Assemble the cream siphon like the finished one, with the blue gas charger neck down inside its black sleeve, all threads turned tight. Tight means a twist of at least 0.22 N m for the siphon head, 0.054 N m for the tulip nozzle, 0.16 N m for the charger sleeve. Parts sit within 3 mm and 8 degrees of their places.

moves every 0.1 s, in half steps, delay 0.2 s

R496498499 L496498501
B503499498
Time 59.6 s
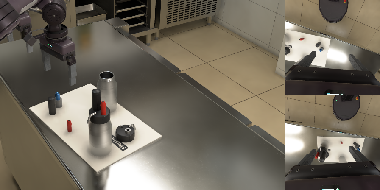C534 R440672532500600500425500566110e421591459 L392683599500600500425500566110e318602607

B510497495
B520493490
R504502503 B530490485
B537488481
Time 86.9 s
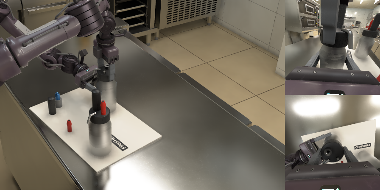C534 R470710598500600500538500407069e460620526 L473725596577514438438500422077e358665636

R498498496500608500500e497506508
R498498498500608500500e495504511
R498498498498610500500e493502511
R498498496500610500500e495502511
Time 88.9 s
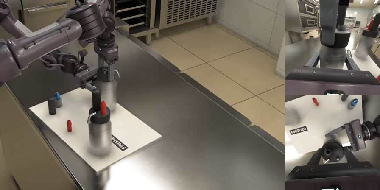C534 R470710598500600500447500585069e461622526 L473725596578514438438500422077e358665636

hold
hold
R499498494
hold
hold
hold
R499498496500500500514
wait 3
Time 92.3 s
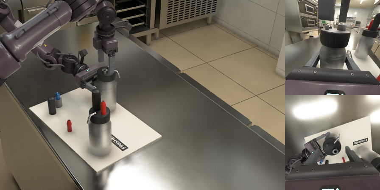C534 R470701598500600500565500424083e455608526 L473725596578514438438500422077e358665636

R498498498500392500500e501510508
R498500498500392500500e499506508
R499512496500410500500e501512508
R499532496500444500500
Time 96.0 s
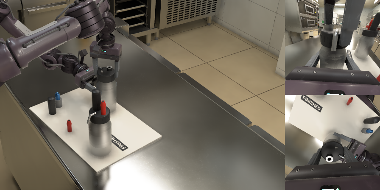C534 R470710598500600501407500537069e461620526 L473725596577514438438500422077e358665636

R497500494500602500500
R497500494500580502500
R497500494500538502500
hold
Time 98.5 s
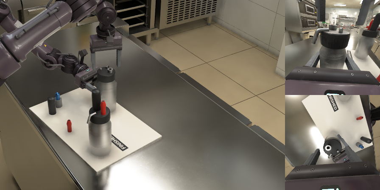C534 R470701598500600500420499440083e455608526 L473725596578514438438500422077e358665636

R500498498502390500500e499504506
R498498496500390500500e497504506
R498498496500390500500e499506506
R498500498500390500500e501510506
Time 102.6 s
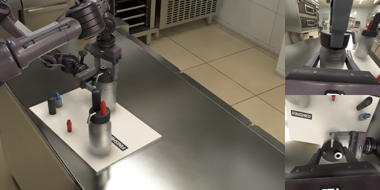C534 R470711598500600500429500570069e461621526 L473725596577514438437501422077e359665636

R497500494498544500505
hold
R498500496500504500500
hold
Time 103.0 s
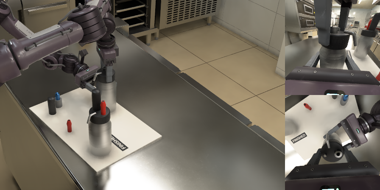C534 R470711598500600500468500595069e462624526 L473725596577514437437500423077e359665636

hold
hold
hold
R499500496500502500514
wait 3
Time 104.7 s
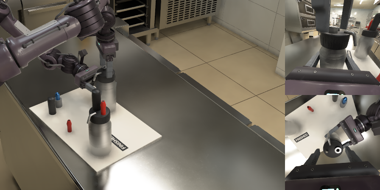C534 R469700597500600500454500589083e460614524 L472725596577514438438500422076e358665636

R459504447500402500460e509478461
R457518445500398500460e507482463
R457528447500398500500
R459534449500398500460
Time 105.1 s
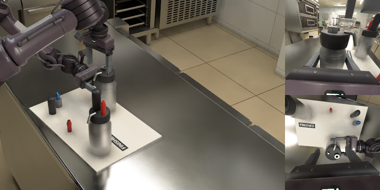C534 R462698588500600500411500545083e461608514 L472725596577514438438500422076e358665636

R462536452500398500470e503492479
R462538452498398500500e500492486
R462540452500398500500e499494490
R462544454500398500500e503502492
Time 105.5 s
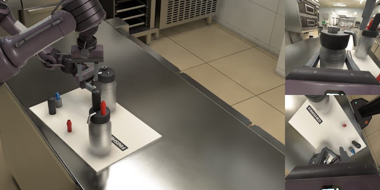C534 R454706577500600500405500469037e462606508 L472725596577514438438500422076e358665636

R464544456500398500500e513520492
R466548458500398500500e516526496
R469550462500398500500e516532500
R471552465500400500500e513532504
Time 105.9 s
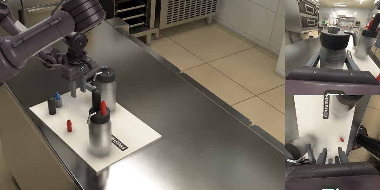C534 R446716568500600500454500411036e464609506 L472725596577514438438500422076e358665636

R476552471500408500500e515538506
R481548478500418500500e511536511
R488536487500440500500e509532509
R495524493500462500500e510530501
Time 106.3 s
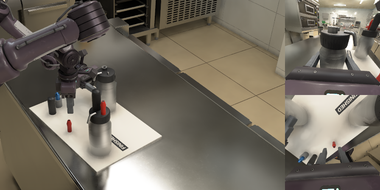C534 R440728561500600500525500403036e467616507 L472725596577514438438500422076e358665636

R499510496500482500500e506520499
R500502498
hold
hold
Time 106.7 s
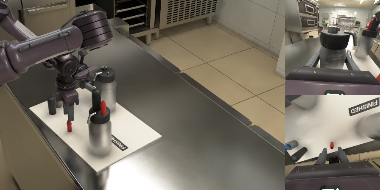C534 R439732560500600500548500412036e469620507 L473725596577514438438500422076e358665636

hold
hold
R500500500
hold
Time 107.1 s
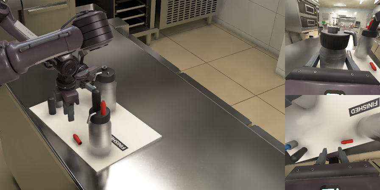C534 R439732560500600500548500412036e469620507 L473725596577514438438500422076e358665636

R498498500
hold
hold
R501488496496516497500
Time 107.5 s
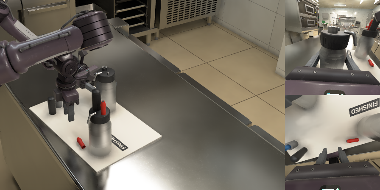C534 R439732560500600500548500412036e469620507 L472725596577514438438500422076e358665636

R503478494491536493500
R508468485486556486500
R517466472481572480500
R525484461483584474500e490496530
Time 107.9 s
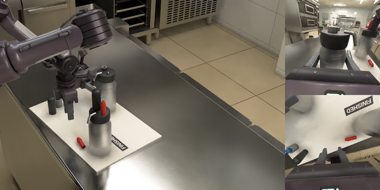C534 R440729559503600495531494405036e467618510 L473725596577514438438500422076e358665636

R530508452484588468500e490506535
R530526452487588463500e482504549
R528534454489586459500e479512557
R525534462491578459500e476518562
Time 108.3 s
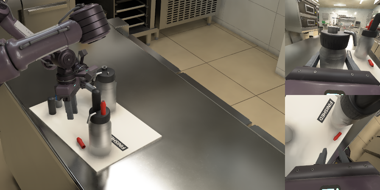C534 R446728550515596476466482408036e465618517 L473725596577514438438500422076e358665636

R518534469495566460500e479526555
R510524481498546470500e483524540
R503514490500526482500e485512528
R501506496499512492500e490504517
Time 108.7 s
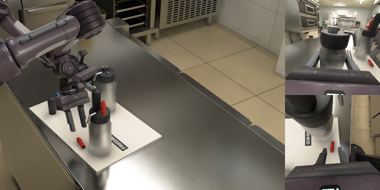C534 R451735543525588460420496440036e460623528 L473725596577514438438500422076e358665636

R500502498
hold
hold
R498510498
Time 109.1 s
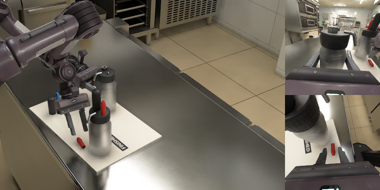C534 R451737543526586457415500447036e459623530 L473725596577514438438500422076e358665636

R498522498
R498534498500502500500
R498538498
R498532498502502500500
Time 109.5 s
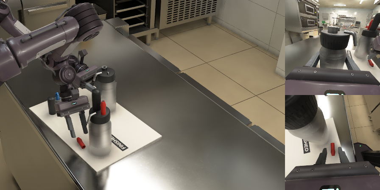C534 R451741543526586457415500448036e459627531 L473725596577514438438500422076e358665636

R498522500
R500510498
hold
hold
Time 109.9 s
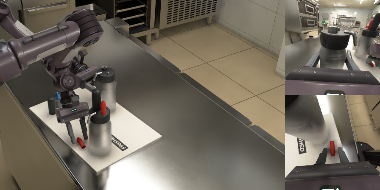C534 R451747543526587457414500449036e459631532 L473725596577514438438500422076e358665636

R498500498500500500495
hold
hold
hold
R500498498500500500495
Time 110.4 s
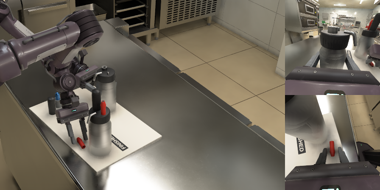C534 R451747543526587457414500449031e459631532 L473725596577514438438500422076e358665636

hold
R500498498500500500495
hold
R500500498500500500495
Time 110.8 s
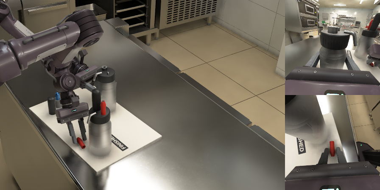C534 R451747543526587457414500449021e459631532 L473725596577514438438500422076e358665636

hold
R498500498500500500495
hold
R500500498500500500495
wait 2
R500480498
R500458500506502499500e504464483
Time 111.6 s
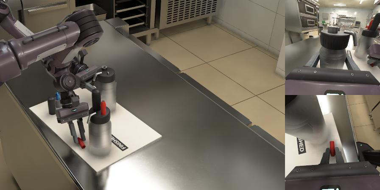C534 R451747543526587457414500448017e459631533 L473725596577514438438500422076e359665636

R501430510528508494500e517434445
R505410522549514492500e530418401
R512400535562520492500
R520400546564522494500
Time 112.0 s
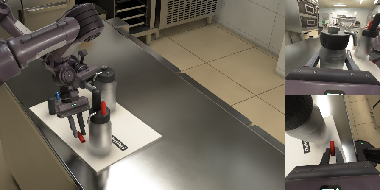C534 R451735545527591468412509453017e463617520 L473725596577514438438500422076e359665636

R524404559564520498500
R527408569565520502500e519508361
R532414575566520508500
R534420580564520510500
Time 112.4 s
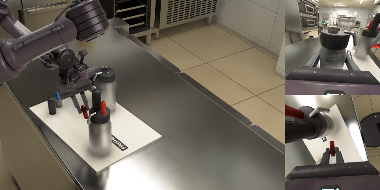C534 R456714556528595511407530477017e467610490 L473725596577514438438500422076e358665636

R535424586564518514500
R538430592565516518500
R540442592561514520500e502548451
R539458588557510521500e503542475
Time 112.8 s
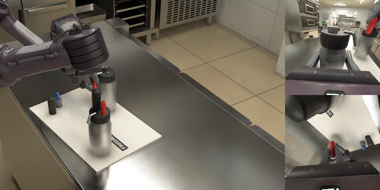C534 R465695577523580556403522508017e468620469 L473725596577514438438500422076e358665636

R531484571547506518500
R520508546532504514500
R507518523521502509500
R499518508513500506500
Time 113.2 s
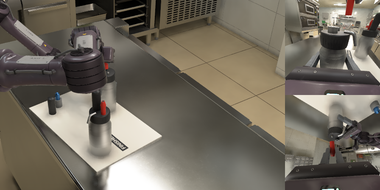C534 R472689591518561577402506519017e469628465 L473725596577514438438500422076e358665636

R496510501
hold
R498500500500500500500
hold
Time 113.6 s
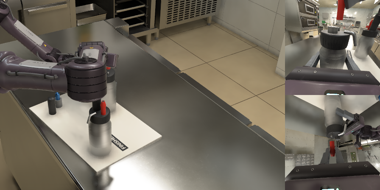C534 R473692593516555582402500519017e469631464 L473725596577514438438500422076e358665636

R498502500
R496506499
R496510499
R498512498
R498510498
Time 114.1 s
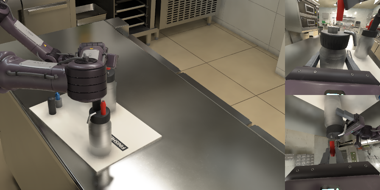C534 R472693593516555582402500519017e469631464 L473725596577514438438500422076e358665636

R498506498
hold
hold
hold
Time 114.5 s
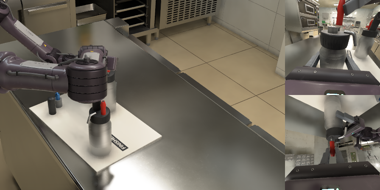C534 R473695593516555582402500519017e469632464 L473725596577514438438500422076e358665636

R498502500
R498504500
R498508498
R498510498
R498508500
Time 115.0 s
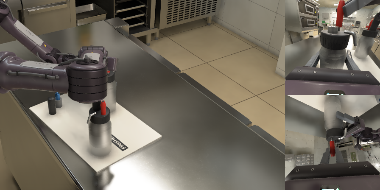C534 R473696594516555582402500519017e470633465 L473725596577514438438500422076e358665636

R498506500
hold
R498504500
hold
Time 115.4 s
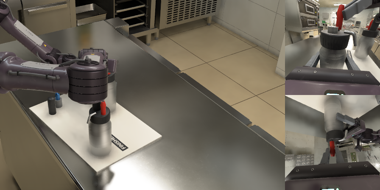C534 R473698593516555582402500519017e470633465 L473725596578514439438500422076e358665636

hold
R498504500498500500512
hold
hold
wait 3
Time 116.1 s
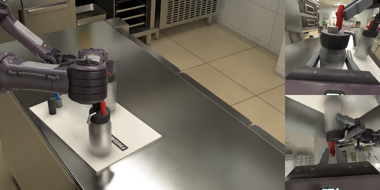C534 R473698594516555582402500519029e470633465 L473725596577514438438500422076e358665636

R498500498492500501500
R498502500478500505500e507468537
R498502502467500506500
R498502502457500508500
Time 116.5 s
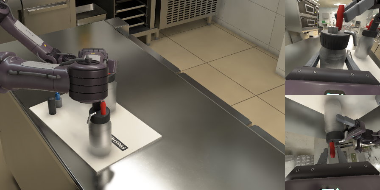C534 R473699593516559579402500519029e470630468 L473725596577514438438500422076e358665636

R498502500453500510500
R500502498453502510500
R500502498453502508500
R498500498453500508500e481456605
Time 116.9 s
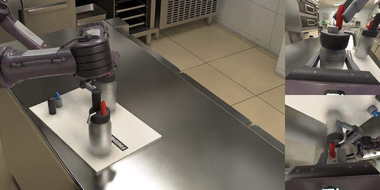C534 R473699594511582556402500519029e471620485 L473725596577514438438500422076e358665636

R498500496453500508500
R498498496453500508500
R498498496457500510500
R498498496463500509500
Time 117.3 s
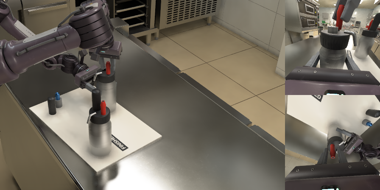C534 R473700594505597524402500520029e466612507 L473725596577514438438500422076e358665636

R498498496474476503500
R498498496490434499500e471484540
R499496496498404498500
R499498496500394500500e489490509
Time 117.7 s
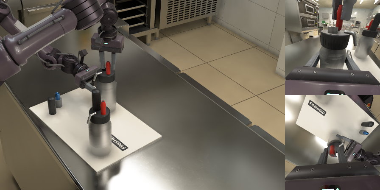C534 R472700594500600500400500497029e458609521 L473725596577514438438500422076e358665636

R500500498500394500500e497502508
R500500498500396500500
R500498498500394500500e499504506
R498498498502394500500e502508504
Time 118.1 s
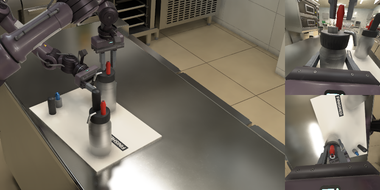C534 R473699593500600500433500426029e457606522 L473725596577514438438500422076e358665636

R498500496500394500500e501508506
R499498496500394500500e499504506
R500500498500394500500e499504506
R500500498500396500500e497502506
